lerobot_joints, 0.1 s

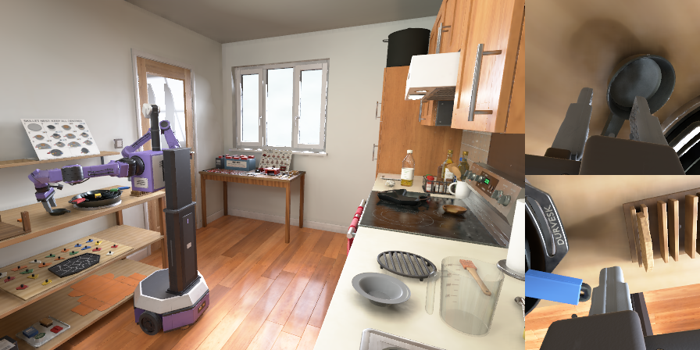R joints 148 21 40 120 -26 -62 81, 398 -94 138, -1 2 -100, -10 -99 -2, 0. L joints 104 82 68 94 -48 -85 57, 492 432 61, 13 -29 -95, 40 -86 32, 39. Torso joints 706. Base. Camera -1265 1535 574, 34 -92 -19, -94 -34 0
{"right_j1.pos": 148.2, "right_j2.pos": 20.7, "right_j3.pos": 39.6, "right_j4.pos": 120.4, "right_j5.pos": -26.4, "right_j6.pos": -62.1, "right_j7.pos": 80.7, "right_grip.pos": 0, "left_j1.pos": 104.1, "left_j2.pos": 82.4, "left_j3.pos": 67.8, "left_j4.pos": 94.2, "left_j5.pos": -48.1, "left_j6.pos": -85.0, "left_j7.pos": 57.3, "left_grip.pos": 42, "t1.pos": 706.0, "forward.pos": 0.0, "left.pos": 0.0, "turn_left.pos": 0.0}

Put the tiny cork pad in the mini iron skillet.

{"right_j1.pos": 148.9, "right_j2.pos": 20.9, "right_j3.pos": 39.1, "right_j4.pos": 121.4, "right_j5.pos": -27.4, "right_j6.pos": -62.6, "right_j7.pos": 80.8, "right_grip.pos": 0, "left_j1.pos": 103.5, "left_j2.pos": 82.3, "left_j3.pos": 67.3, "left_j4.pos": 94.2, "left_j5.pos": -48.9, "left_j6.pos": -83.4, "left_j7.pos": 56.5, "left_grip.pos": 42, "t1.pos": 706.0, "forward.pos": 0.0, "left.pos": 0.0, "turn_left.pos": 0.0}
